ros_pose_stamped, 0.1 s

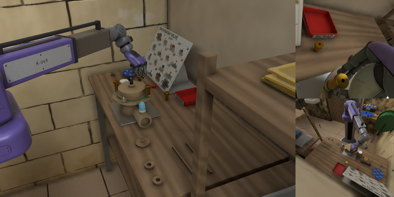R 714 200 150, -3 8 -100, 44 -90 -8, 19, tips 15 29 121, 24 64 123, 6 63 123, -8 29 64, -17 31 57. Base. Camera 90 -831 694, 47 73 -49, 83 -56 -4
pose: {position: {x: 0.7145, y: 0.1996, z: 0.1497}, orientation: {x: -0.974, y: -0.224, z: 0.005, w: 0.040}}
gripper: {position: 0.0190}
thumb: {thumb_x: 0.0145, thumb_y: 0.0292, thumb_z: 0.1214}
index: {index_x: 0.0235, index_y: 0.0638, index_z: 0.1229}
middle: {middle_x: 0.0063, middle_y: 0.0627, middle_z: 0.1225}
ring: {ring_x: -0.0076, ring_y: 0.0288, ring_z: 0.0643}
little: {little_x: -0.0168, little_y: 0.0309, little_z: 0.0568}
base: {forward: 0.0000, left: 0.0000, turn_left: 0.000}

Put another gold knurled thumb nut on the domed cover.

pose: {position: {x: 0.7147, y: 0.2009, z: 0.1487}, orientation: {x: -0.999, y: 0.031, z: -0.001, w: 0.042}}
gripper: {position: 0.0038}
thumb: {thumb_x: 0.0168, thumb_y: 0.0446, thumb_z: 0.1163}
index: {index_x: 0.0224, index_y: 0.0542, index_z: 0.1201}
middle: {middle_x: 0.0057, middle_y: 0.0537, middle_z: 0.1195}
ring: {ring_x: -0.0079, ring_y: 0.0291, ring_z: 0.0628}
little: {little_x: -0.0163, little_y: 0.0309, little_z: 0.0576}
base: {forward: 0.0000, left: 0.0002, turn_left: 0.000}
